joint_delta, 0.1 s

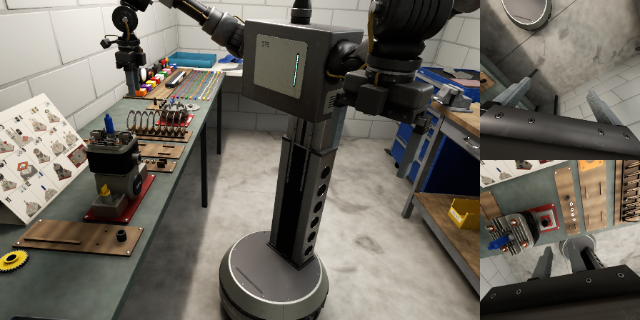R joints 129 36 -121 108 -74 28 22, 502 -288 1154, 0 0 -100, -70 -71 0, 30. L joints -20 135 20 103 -72 39 126, 439 486 1226, 0 0 -100, 0 100 0, 110. Torso joints 795. Base. Camera 878 670 1442, -58 -65 -49, -76 65 5

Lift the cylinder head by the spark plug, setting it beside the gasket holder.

R471417502374499528460500 B500500500
